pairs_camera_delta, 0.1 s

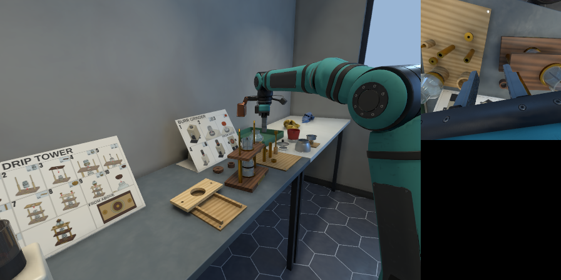R 265 -56 942, 6 96 28, -31 29 -91, 42. Camera 443, -6 -96 -29

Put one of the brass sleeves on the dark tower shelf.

position x=+19 y=+34 z=+59 rotation rx=-0.2 ry=-6.1 rz=-2.2
